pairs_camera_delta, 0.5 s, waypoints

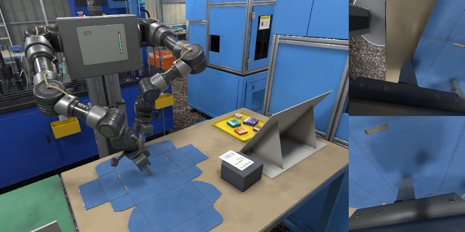R -106 231 955, 37 73 57, -52 -35 78, 0. L -156 136 1106, -13 92 36, 53 37 -77, 0. Base. Camera 633, -4 -90 -43

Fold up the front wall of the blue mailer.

R: position x=-1 y=+8 z=+5 rotation rx=+0.0 ry=-0.1 rz=+0.5 | L: position x=+15 y=-17 z=-39 rotation rx=-0.5 ry=-0.1 rz=+0.2 | base forward=+0 left=+0 turn_left=+0.0
